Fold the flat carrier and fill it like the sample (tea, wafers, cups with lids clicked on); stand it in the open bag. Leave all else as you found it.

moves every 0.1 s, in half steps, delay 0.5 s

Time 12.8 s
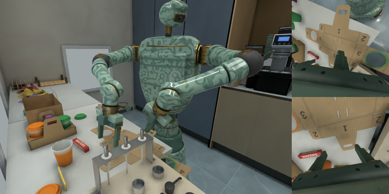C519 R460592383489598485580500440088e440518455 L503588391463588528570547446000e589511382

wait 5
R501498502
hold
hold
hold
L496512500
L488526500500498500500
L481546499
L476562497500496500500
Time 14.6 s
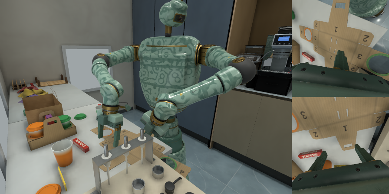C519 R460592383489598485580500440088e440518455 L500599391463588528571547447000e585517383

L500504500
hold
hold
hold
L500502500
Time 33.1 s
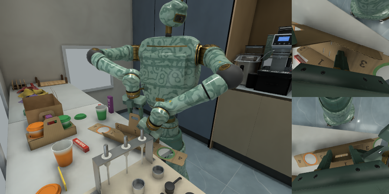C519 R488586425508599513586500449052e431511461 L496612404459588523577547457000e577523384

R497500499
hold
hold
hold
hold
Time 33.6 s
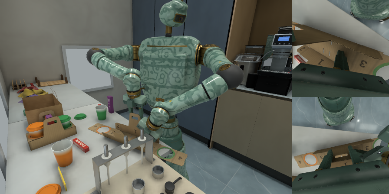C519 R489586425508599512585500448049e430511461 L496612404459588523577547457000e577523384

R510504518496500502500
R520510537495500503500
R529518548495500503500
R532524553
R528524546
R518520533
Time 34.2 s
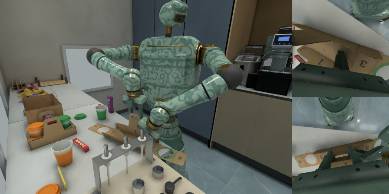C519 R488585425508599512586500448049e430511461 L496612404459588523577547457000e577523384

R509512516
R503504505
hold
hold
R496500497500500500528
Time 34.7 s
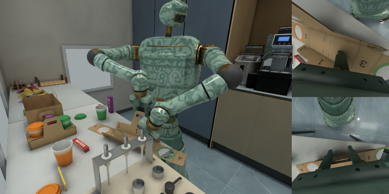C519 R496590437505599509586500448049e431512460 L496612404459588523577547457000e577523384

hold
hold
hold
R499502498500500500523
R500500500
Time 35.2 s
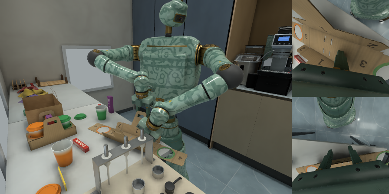C519 R497592439505599509586500448049e432513460 L496612404459588523577547457000e577523384

hold
hold
R499498498500500500508
R498480496
R496464497499494498500
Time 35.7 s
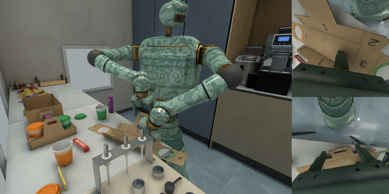C519 R497592439505599509586500448100e432513460 L496612404459588523577547457000e577523384

R491460500495466498500
R486466503489434497500
R483480502486414496500e476512522
R483492502485406494500
R483498502484402495500
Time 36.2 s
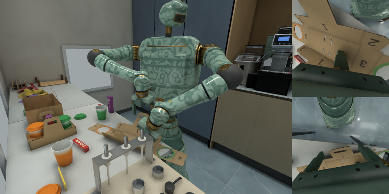C519 R497590439505599509586500448108e432512460 L496612404459588523577547457000e577523384

R481500503484402495500
R482498505484402495500
R484502504485406497500
R489526504487424498500
R492552502492450498500
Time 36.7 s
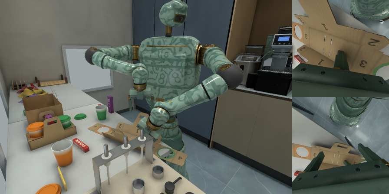C519 R494583440505600502600495506108e426511465 L496612404459588523577547457000e577523384

R494574497495474498500e501568522
R491578489
R480530468
R467474445
R459442434496502502500 L501520502
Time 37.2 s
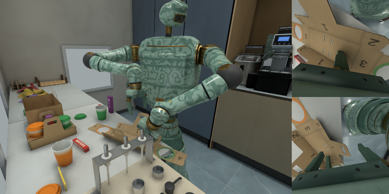C519 R490584441511599494561499579108e419519474 L496612404459588523577547457000e577523384

R458438432491502505500
R454448425485500510500
R450460418480500513500 L499522503
R448478414477500513500
R449494416479500512500
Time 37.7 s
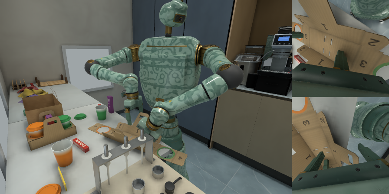C519 R486594435512599492551500586108e419527477 L496612404459588523577547457000e577523384

R455512427488500507500
R461526437498500501500
R473532455514500492500
R485532476526502485500
R506522511524500482500
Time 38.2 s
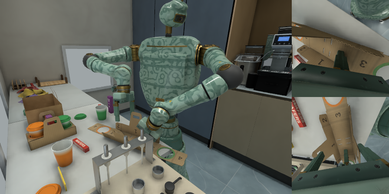C519 R474581415503598478551517585108e419519475 L496612404459588523577547457000e577523384

R526512543515500482500
R532512562503500480500
R534520566493500479500
R527522553490500482500
R518520536492500486500
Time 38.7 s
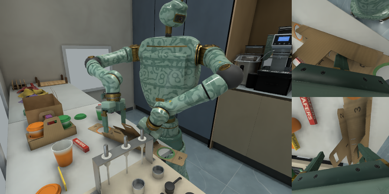C519 R465587401506599484551511585108e424523470 L496612404459588523577547457000e577523384

R507512517495500491500
hold
hold
hold
Re500486496
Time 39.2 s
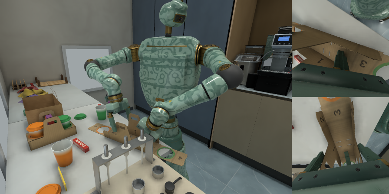C519 R473591415523596486552500586108e418528480 L496612404459588523577547457000e577523384

Re498464488
Re497448481
Re497444479
Re502442478
R498500501e506442478
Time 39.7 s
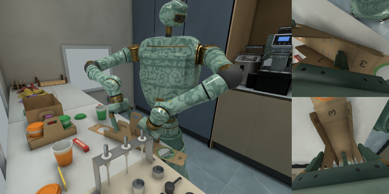C519 R474593417527595484552500586108e417530483 L496612404459588523577547457000e577523384

Re506456483 L501520502
hold
L499522503
hold
hold
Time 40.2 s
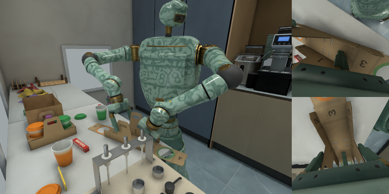C519 R474593417527595484552500586108e416517478 L496612404459588523577547457000e577523384

R497512499494500489500
R497524499486500475492
R498538501478500460494
R502544499472500449500
R513538491470500450496
R528530480473502455500
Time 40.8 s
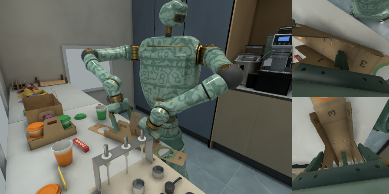C519 R474593417527595483552500586108e417512476 L496612404459588523577547457000e577523384

R533522477478502464500
R529516482483502473500
R517508489490502485500
hold
hold
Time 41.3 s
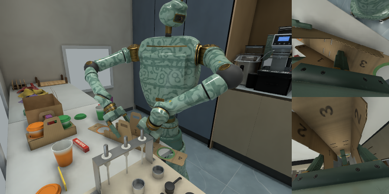C519 R476602416560572465551499586098e413531492 L496612404459588523577547457000e577523384

hold
hold
L501510502
L501500502
L504494500
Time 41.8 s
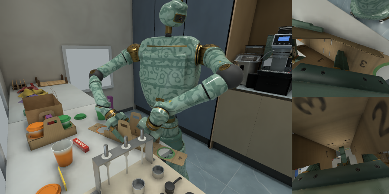C519 R481605413570558458552500585098e417545497 L496612404459588523577547457000e577523384

R501500502500500500490 L510486497499500498510
R501500502500500500490 L526468485494500489507
L544454476487502480509
L553448471480514472500
R501500502500500500509 L551450472475532471535
L536468482477558479500
L520488491480580488522
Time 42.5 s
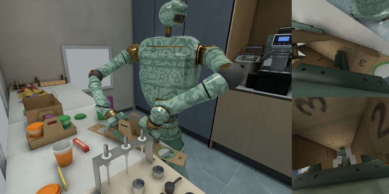C519 R480605412570558458552500585089e417545497 L497610404460589523578546457010e577521384

R500500500500500500497 L512498493483590494500
L511500496484592495522e483500502
L509498495485592494500
L509498495484592495519
L507498496485586497500
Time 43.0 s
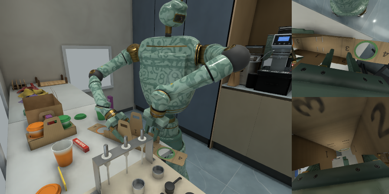C519 R480605413570558458552500586098e417545497 L508598398482598513572522434041e577506382

L507500496486578496506
L504500495491558496500
R500500500500500500503 L504500498495536498500
L502500499497518499500
hold
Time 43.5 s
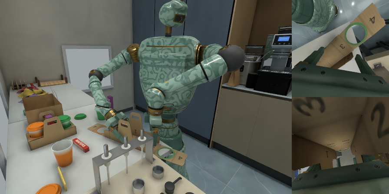C519 R480605412570557458552500586095e417545497 L511598396496600507497507400104e574507383

R503500501500500500497
hold
hold
hold
hold
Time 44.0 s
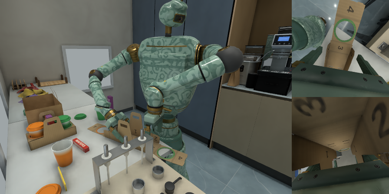C519 R480605412570558458552500586098e417545497 L512598395501600500452500412110e573508383

hold
R501498502500500500503
hold
R501500502
R501500502500500500497
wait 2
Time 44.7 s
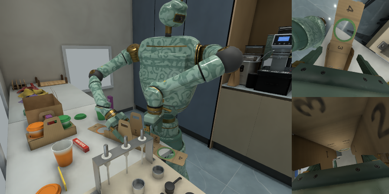C519 R481605412570558458552500586096e417545497 L512598395501600500452500412110e572508383

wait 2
R501502502
R501508502
R501512502
R501512502
R503508501
hold
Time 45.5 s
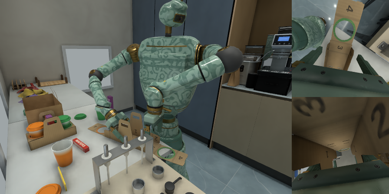C519 R481605413570558458552500586096e417545497 L512598395501600500452500412110e572508383

hold
L500512500
R504508503 L501528502
R504510503 L500540500500502500500
R504512503 L500542500501502502486
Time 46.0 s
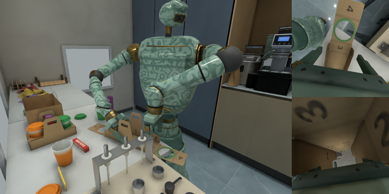C519 R481607413570558457552500585096e418546497 L512598395501600500452500412110e572508383

L500530500
L498514501498500501460
L495504503498500501460
L493500504500500500460
L488500507500500500460
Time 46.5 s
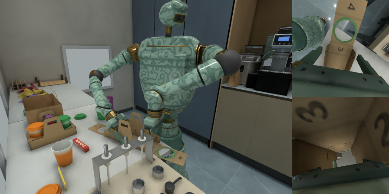C519 R481607413569559458552501585096e418546497 L512603395501600500451501413110e572512383

L482500510500500500490
L472500515500500500469
L463500520500500500481
L461498521
L467498518500500500516
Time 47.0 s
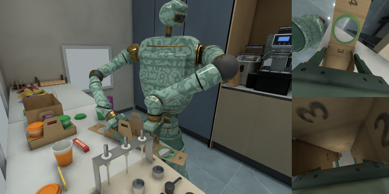C519 R480607413568560458552501585096e418545496 L511608396500600500451500413072e571515384

L472498515
L477500513
hold
L495500503
hold
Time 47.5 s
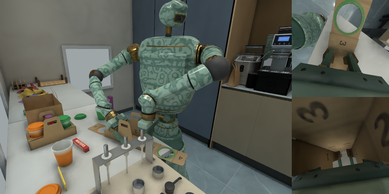C519 R480607413568560458552501585096e418545496 L504608400500600500451500413043e563516386

L500500500500500500490
L511500494500500500490
L521500488500500500490e518492492
L525500484500500500486e525490491
L524500485502500499481e525494491
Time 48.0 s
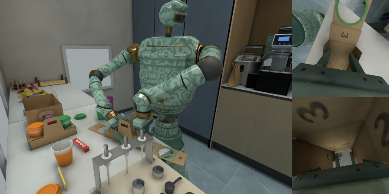C519 R480607413568560458552501585096e418545496 L499608403500600499451500413055e559516388

L520500487e521496493
L517500489500500500500
L515500490
L515500490
L517500489
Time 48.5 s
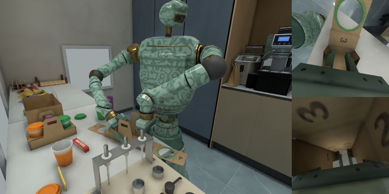C519 R480607413568560458552501585096e418545496 L504608400500600499451500413026e562515386

L523500487500500500526
L539500479498500496500
L553500468495500491540
L561500462494500489536
L566500459494500489529
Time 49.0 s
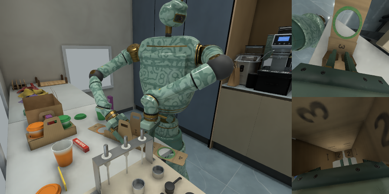C519 R480607413568560458552501585096e418545496 L508608398500600500451500413026e567515385

L568504458495500491500
L564510462497500495500
L539520476498500496500
L515524490
L501516497
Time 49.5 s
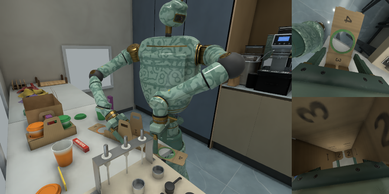C519 R480607413568560458552501585096e418545496 L521607390505600497451500413097e575513383

hold
hold
hold
hold
hold
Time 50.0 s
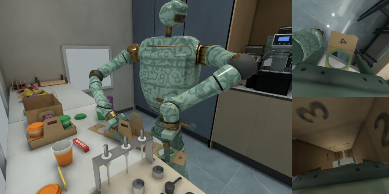C519 R480607413568560458552501585096e418545496 L533612384509599495451500413097e584514382

L497502499
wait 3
L500502500
L500506500
L500510500
L499512498
L499510498
hold
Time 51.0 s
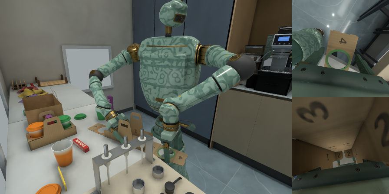C519 R480607413568560458552501585096e418545496 L532612384509599494451500413097e584514382

L498502501
hold
hold
L500500500500500500484
hold
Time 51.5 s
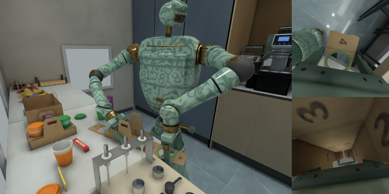C519 R480607413568560458552501585096e418545496 L532614384509599494451500413097e583516382

hold
hold
L500500500500500500494
hold
hold
hold
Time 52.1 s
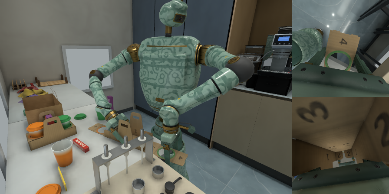C519 R480607413568560458552501585096e418545496 L532615384509599494451500413085e583516382

L498484501499500498500
L496466502497500495500
L489446506493500488500e468454500
L481432511491500484500e451442502
L468428517490500482500
L461434521490500482500
L453440526489502483500
L446450530490502485500
L437458535492502490500
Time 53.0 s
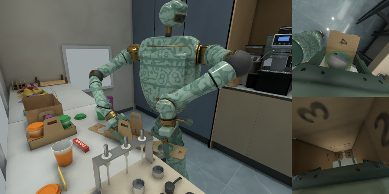C519 R480607413568560458552501585096e418545496 L531606385516598491451500413085e580511382

L433468540496502497500
L426486543502504508500
L422506545509502516500
L434520539513500520500
L455528527512500521515
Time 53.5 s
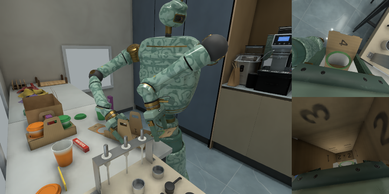C519 R480607413568560458552501585096e417545497 L519590391532593483452501412086e560498387

R505510502 L477522513509498516500
hold
hold
hold
hold
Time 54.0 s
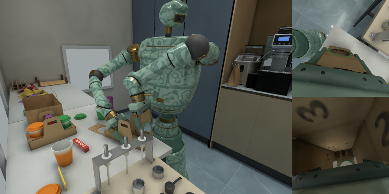C519 R480607413568560458552501585096e417545496 L502587401526595485450500413086e547498394

hold
hold
hold
L512494493502500504500
L528482485504500507497
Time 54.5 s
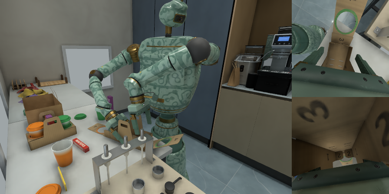C519 R480607413568560458552500585096e417545496 L500590402521597488451500413101e548501393

L552468469507496512500
L570458457510486518482
L580464451508454518500
L583476452505420513478
L580488454506398511500
L575492454505390509479
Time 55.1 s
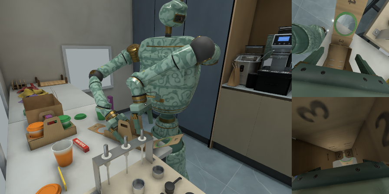C519 R480607413568560458552500585096e417545496 L503588401518598490451500413098e553499390

L575492454505388509500e599496505
L573494455502390508480e603510509
L568508458502398508500e594524512
L556528465504414507500e577542512
L531564478503448505500e539550504
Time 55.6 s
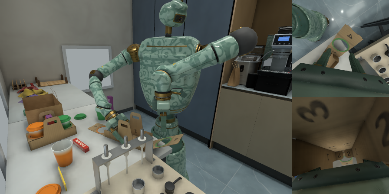C519 R480607413568560458552500585096e417545496 L524580389505600500502500400058e584493383

L503586496503482505509
L461542521509500516500
L431484540517502527522
L424446544517502532500
L429438541515502528508
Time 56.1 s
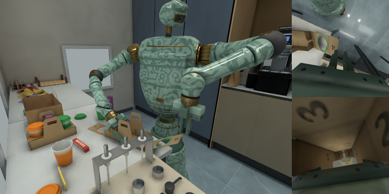C519 R480607413568560458552500585096e418545496 L542582378495600504582507444017e609497386

L430446543512502521500
L425460546509502516500
L418478550509502513500
L415492549510500515500e443506488
L415508549513500523500e454524491
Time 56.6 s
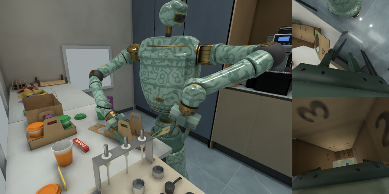C519 R480607413568560458552500585096e418545496 L533587383477597513584526453046e609504385

L420520549515500528496
L424528544518500533500
L429532541522502536496
L438534537523502538500
L446534530521500539500
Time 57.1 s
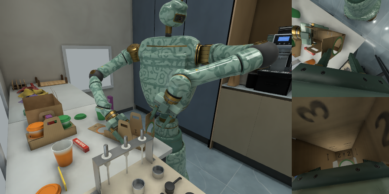C519 R480607413568560458552500585096e418545496 L512578395463590522579543456054e599503383

L458530523519498535500
L470522516515498528500
L484514509
L494506501501500506500
hold
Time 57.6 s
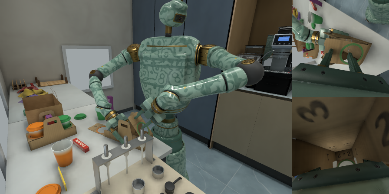C519 R480607413568560458552500585096e418545496 L493585407439571536562570465046e593522383

hold
hold
hold
L497504499502498499484
L497506499501498497472
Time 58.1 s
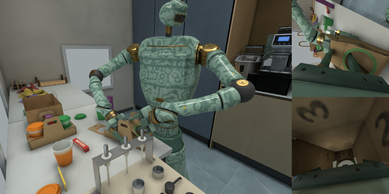C519 R480607413568560458552501585096e418545496 L486591410427553542546585473046e594538389

L499510498498500496500
L499512498498500496490
L501512497496500493500
L502510499495500491497
hold
hold
